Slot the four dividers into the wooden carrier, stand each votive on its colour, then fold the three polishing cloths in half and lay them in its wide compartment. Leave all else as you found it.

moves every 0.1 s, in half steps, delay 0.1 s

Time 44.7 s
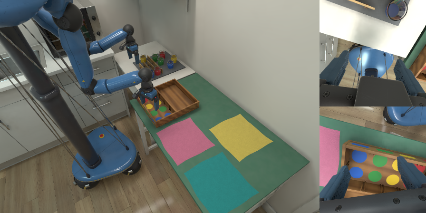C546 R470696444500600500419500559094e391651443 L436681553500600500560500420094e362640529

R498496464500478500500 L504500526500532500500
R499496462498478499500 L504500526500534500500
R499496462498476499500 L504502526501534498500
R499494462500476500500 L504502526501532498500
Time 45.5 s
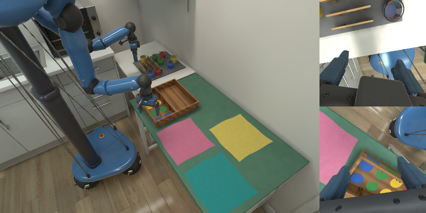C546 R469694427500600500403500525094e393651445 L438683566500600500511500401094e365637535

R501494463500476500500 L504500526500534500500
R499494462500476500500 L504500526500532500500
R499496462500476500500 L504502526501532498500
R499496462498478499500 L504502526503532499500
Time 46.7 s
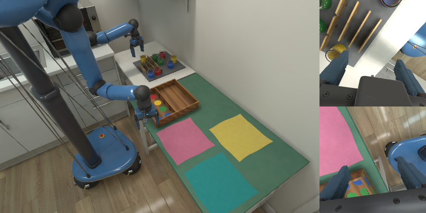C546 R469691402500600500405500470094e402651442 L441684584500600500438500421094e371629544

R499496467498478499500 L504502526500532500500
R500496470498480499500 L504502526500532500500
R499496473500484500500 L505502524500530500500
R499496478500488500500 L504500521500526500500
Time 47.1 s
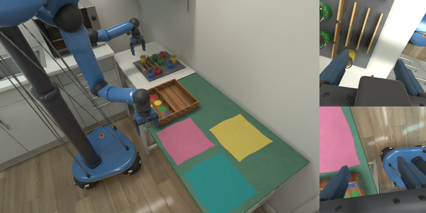C546 R469690395500600500410500455094e405651439 L441685590500600500421500439094e373626548

R500498485500490500500 L502500514500518500500
R500500491 L500500509501510498500
R500500496500498500500 L500500504501506498500
hold
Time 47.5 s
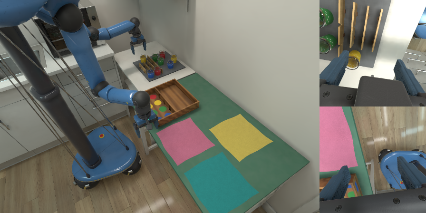C546 R469690392500600500413500450094e407651438 L442685592500600500414500449094e374624550

hold
hold
L503506499
L507512499
L514520498
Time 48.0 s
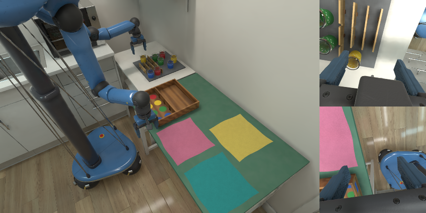C546 R469690391500600500413500450094e407651438 L442685593501600500414500450094e374624550

L521524498
L518520499
L511514500
hold
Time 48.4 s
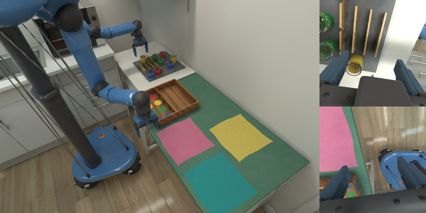C546 R469690392500600500413500450094e407651438 L446690592500600500414500450094e378620551

L500500500
R498498499
hold
hold
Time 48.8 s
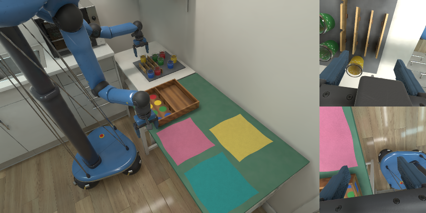C546 R469690391500600500413500450094e407651438 L446691592500600500414500450094e379619551

R502500501 L499500502
B500500499
R501500503500498500500 L497500501 B500500498
R503500503 L495500502500498500500 B500501497
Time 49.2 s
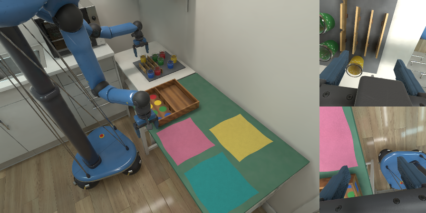C546 R470690392500600500413500450094e407651437 L446691592500600500414500450094e379619551

R505500504 L494500504 B500501497
R504498506500498500500 L493498506500498500500 B500501496
R506498507 L491498505 B501501495
R508500508500498500500 L491500505500498500500 B501501495
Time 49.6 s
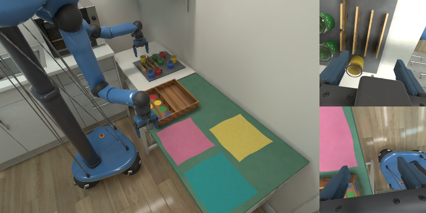C546 R469690392500600500414500450094e407651437 L446691592501600500414500450094e379620552

R508500508 L490502507 B500501494
R508500508500498500500 L490500507500496500500 B500501493
R509498510500496500500 L489498506 B500502493
R510498511500496500500 L485498509502496501500 B501502492
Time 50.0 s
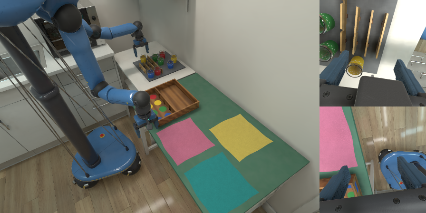C546 R469690391500600500413500450094e407651437 L447691592500600500414500450094e378621552

R510498511500496500500 L484500511 B501502491
R511500514500496500500 L484500511499496502500 B501502491
R513500515500496500500 L484500511 B500502490
R513500515500496500500 L484498511500496500500 B500502489
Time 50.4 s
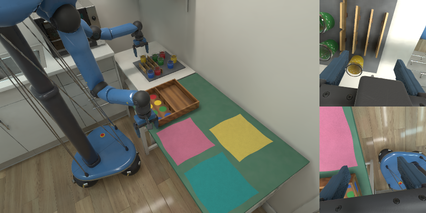C546 R470690392500600500414500449094e406651436 L446691593500600500414500449094e378623552

R513500515500496500500 L483500510500494500500 B501502488
R515500515501496498500 L480500511500494500500 B501503488
R516498518501494498500 L478500514500494500500 B501503488
R515498520500494500500 L478500516 B501503487
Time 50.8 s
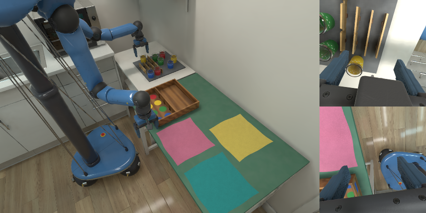C546 R469690392500600500414500450094e405651435 L446691592500600500414500449094e378625552

R517498521500494500500 L478500514500496500500 B501503486
R518500519500494500500 L476500514500494500500 B500503485
R520500520500494500500 L476498516500492500500 B501503485
R519500521500494500500 L476500516500494500500 B501503484
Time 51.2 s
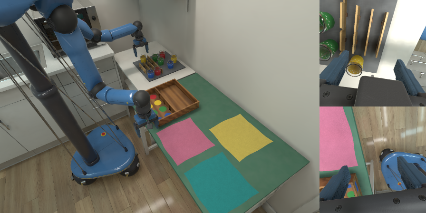C546 R470690392500600500414500449094e404651434 L446691593500600500414500450094e377628553

R518500523500494500500 L476500516500494500500 B501503484
R520500524500494500500 L473500517500494500500 B501504483
R523500523500492500500 L472500518500492500500 B501504483
R523498523501492498500 L471500520500492500500 B501504482
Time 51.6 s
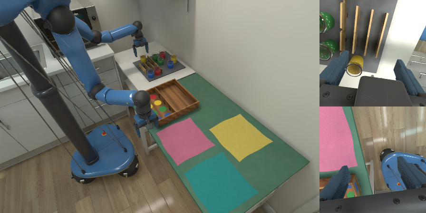C546 R470690392500600500414500450094e403651432 L446691592500600500414500449094e376631553

R522498525501494498500 L470500519500492500500 B501504482
R524500526500492500500 L470500518500494500500 B501504481
R524500526500492500500 L470498519500492500500 B501504481
R523500528500492500500 L470500519500492500500 B501504480
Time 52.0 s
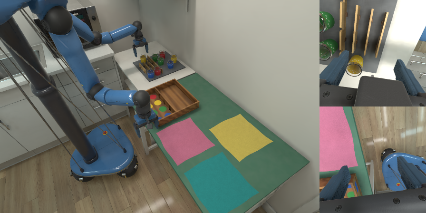C546 R470690392500600500414500450094e402650431 L446691593500600500414500449094e376634554

R525500528500492500500 L467500520500492500500 B501504480
R525498528500492500500 L466500522499492502500 B501504480
R527498529503492499500 L467500520499492502500 B502505479
R527500529503492499500 L466498522500492500500 B502505478
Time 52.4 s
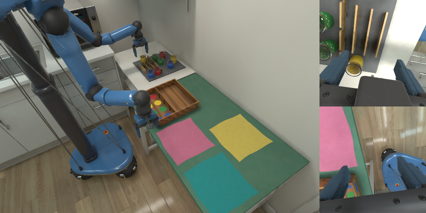C546 R470690392500600499414499449094e401650429 L446691593500600500414500449094e376636554

R527500529500490500500 L464500521500490500500 B501505478
R528500532500490500500 L464502523502490501500 B501504478
R528498532500492500500 L466500522502492501500 B501504478
R528500530500492500500 L464498521500492500500 B502505477
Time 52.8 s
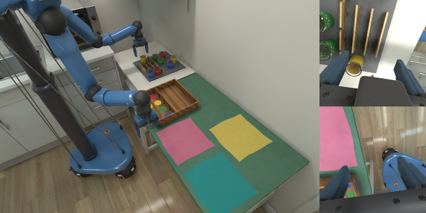C546 R470690392500600500414500449094e400650427 L446691593500600500414500449094e376639554

R528500530501490498500 L464498523500490500500 B502505477
R527498534501490498500 L463500525500490500500 B501505477
R529498534500490500500 L463500525500490500500 B501505477
R529500533500490500500 L461500524500490500500 B502505476
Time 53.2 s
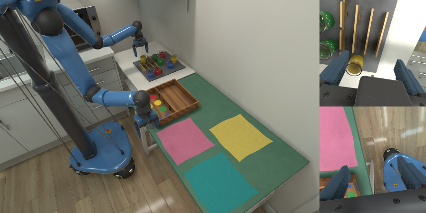C546 R470690392500600500414500449094e399649426 L446691593500600500414500449094e376641555

R529500533500490500500 L461500524500490500500 B502505476
R529500533500490500500 L464500523499492502500 B501505476
R529500534500490500500 L461500524499492502500 B501505476
R529498534501490498500 L461500524500490500500 B502505475
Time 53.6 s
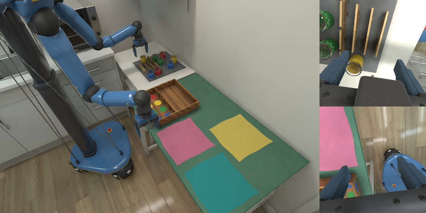C546 R470690392500600500414500449094e399648425 L445691593500600500414500449094e376643555

R530498535501490498500 L459500523500490500500 B502506475
R530500535500492500500 L461500524502490501500 B501506475
R530500535500492500500 L460500526502490501500 B501505475
R531498533500490500500 L460500526500490500500 B502505475
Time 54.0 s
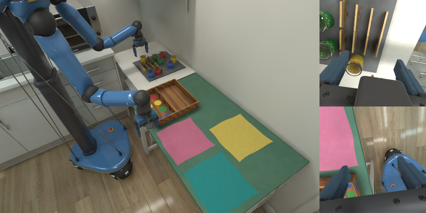C546 R470690393500600500414500449094e398647424 L445691593500600500414500449094e376645555

R531500533502488501500 L461500524500490500500 B502505475
R530500535503490499500 L461500524500490500500 B501505475
R530500535501490498500 L460500526500490500500 B501505475
R529498534500490500500 L460500526500490500500 B502506475
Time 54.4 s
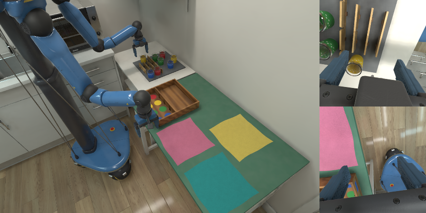C546 R470690392500600500414500449094e398646423 L445691593500600500414500449094e376647555

R529498534500490500500 L460498526499490502500 B502505475
R530500535500490500500 L461500524499490502500 B501505475
R533500534500490500500 L461500524502490501500 B501505475
R531500533500490500500 L461498524502490501500 B502506475
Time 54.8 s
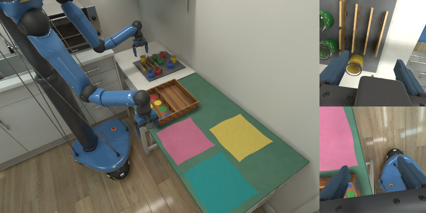C546 R470690393500600500414500449094e397645422 L445691593500600499414500449094e377648554

R529498534501490498500 L461500524500490500500 B502505476
R529498534501490498500 L460500526500490500500 B501505476
R529498533500490500500 L461500524500490500500 B501505476
R529500534500490500500 L462500522500490500500 B502505476
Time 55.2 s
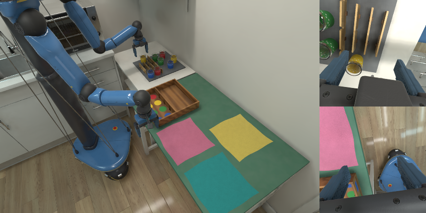C546 R470690393500600500414500449094e397644422 L445691593500600500414500449094e378649553

R529500534500490500500 L461500524500490500500 B502505476
R529500533500492500500 L461500524499490502500 B501505476
R529500533500492500500 L464500523502490501500 B501505476
R529498533501490498500 L464500523502490501500 B502505476
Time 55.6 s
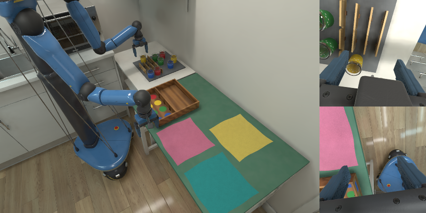C546 R470690393500600500414500449094e396642422 L445691593500600499414500449094e379650552

R528498532501490498500 L464500523500492500500 B502505477
R528500532500490500500 L465498524500492500500 B501505477
R528500532500490500500 L464500523500490500500 B501505478
R526498531500492500500 L464500521500490500500 B501505478
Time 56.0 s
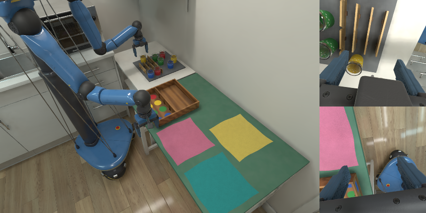C546 R470690393500600500414500449094e396641422 L445691593500600500414500449094e380651551

R526498531500492500500 L466500522500492500500 B501505478
R527500529500492500500 L466500522502492501500 B501504478
R527500529501492498500 L464498521502492501500 B502504479
R525498527501492498500 L467498520500492500500 B502504480
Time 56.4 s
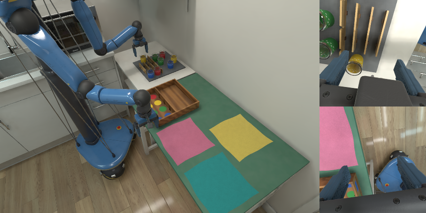C546 R470690393500600500414499449094e396639422 L445691594501600500414500449094e381651549

R523500528502490501500 L470500519499492502500 B501505480
R523500528500492500500 L470500519499492502500 B501504480
R525498528500492500500 L469500521500492500500 B501504481
R524498526500492500500 L470500519500492500500 B501504481
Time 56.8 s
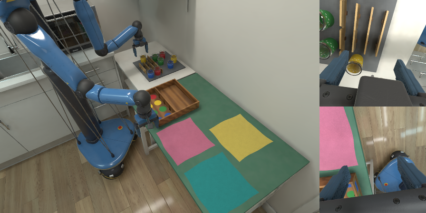C546 R470690393500600500414500449094e396637422 L445691593500600500414500449094e383651548

R522500525500492500500 L470500518502492501500 B501504481
R522500525500494500500 L470500518502492501500 B501504482
R522498525501494498500 L473500517500494500500 B501504483
R520500524501494498500 L475500517500494500500 B501504483
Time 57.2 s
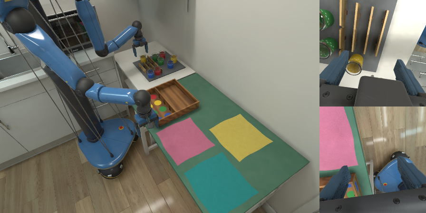C546 R470690393500600500414500449094e396635422 L445691594500600500414500448094e384651545

R519500521500494500500 L475498517500494500500 B501503484
R519498521500494500500 L473498517500494500500 B501503485
R519498521500494500500 L474500515500494500500 B501503485
R518500519500494500500 L476500514500494500500 B501503485
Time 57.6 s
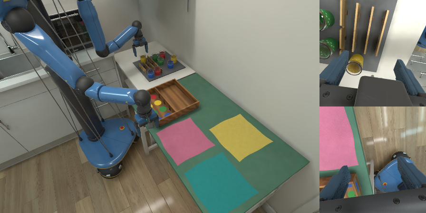C546 R470690393500600500414500449094e396634423 L445691594500600500414500449094e385652544

R515500520500494500500 L479500513502494501500 B501503486
R515498520500494500500 L479500513502494501500 B501503487
R516498518500494500500 L480500515500494500500 B501503487
R515500515500494500500 L481500513 B501503487
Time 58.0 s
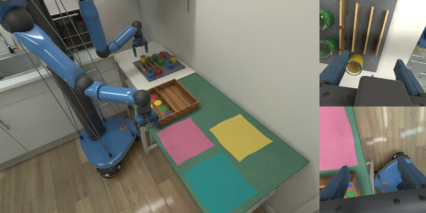C546 R470690393500600500414500449094e396633423 L445691593500600500414500449094e387652542

R513500515 L482498512499496502500 B500502488
R513500515501496498500 L483498510499494502500 B500502490
R511500514501496498500 L483500510 B501502490
R511498514500496500500 L485500509500498500500 B501502490
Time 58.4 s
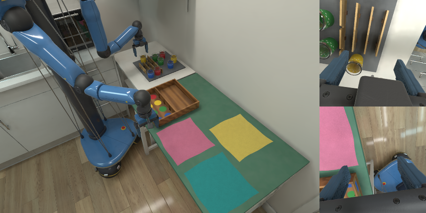C546 R470690393500600500414500449094e396631423 L445691594500600500414500448094e388651541

R512498512500496500500 L487500510500496500500 B500502491
R510500511500496500500 L487500510500496500500 B500502492
R508500512 L488500508 B501502493
R507498510500498500500 L489498506502498501500 B501501493
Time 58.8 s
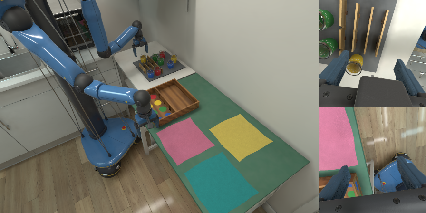C546 R470690393500600500414500449094e396630424 L445691594500600499414500449094e390651540

R508500508500498500500 L490498507502496501500 B500501494
R506500507500498500500 L491500505 B500501494
R506498507500498500500 L491500505500498500500 B500501495
R507498505500498500500 L493500506 B500501496
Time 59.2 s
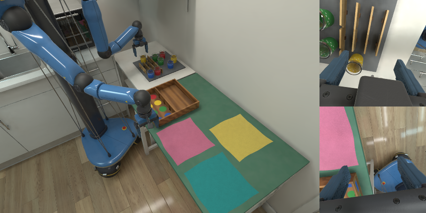C546 R470690393500600500414500449094e396630424 L445691593500600500414500449094e390651539

R505500504 L494500504 B500501497
R503500503 B501501497
L497500501500498500500
R502500501
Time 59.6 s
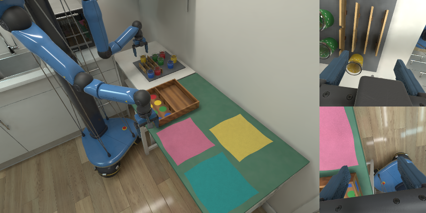C546 R470690393500600500414500449094e396629424 L445691594500600500414500449094e391651538

R501498503500498500500
R499498502 L499498502
hold
hold
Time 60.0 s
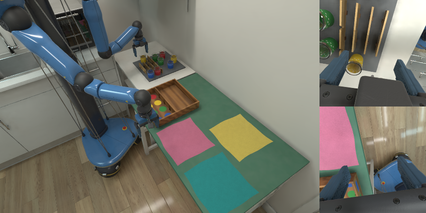C546 R470690393500600500414500449094e397629424 L445691593500600500414500449094e391651538

hold
L507502503500500500460
L516504507500500500460
L532510516500502500460
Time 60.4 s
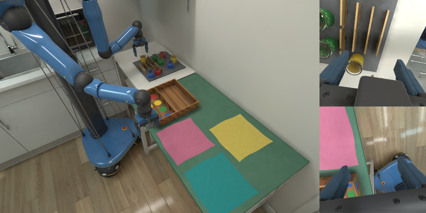C546 R470690393500600500414500449094e396629424 L446691594500600500414500449094e391651539

L546516525500502500460
L559518530500502500460
L564522533500502500460
L559526530501502498473
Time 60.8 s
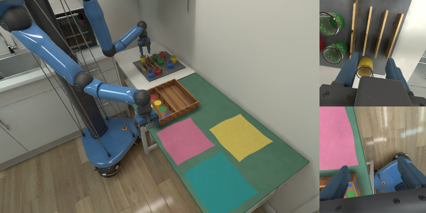C546 R470690393500600500414500449094e396629424 L455695599499600500414499450049e398651545

L548530525501502498500
L534534517
L521538511
L511540505
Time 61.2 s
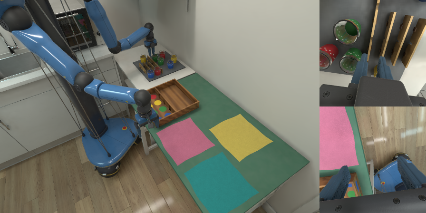C546 R470690393500600500414500448094e396629424 L466702605500600500413500451022e406650552

L504542502
L500544500
L498544499
L498542499
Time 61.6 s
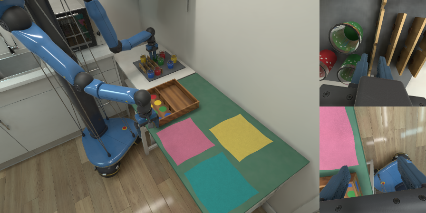C546 R470690393500600500414500449094e396629424 L468711605500600500413500451022e407650553

L500540500
L499532502
L499522502
L500510500
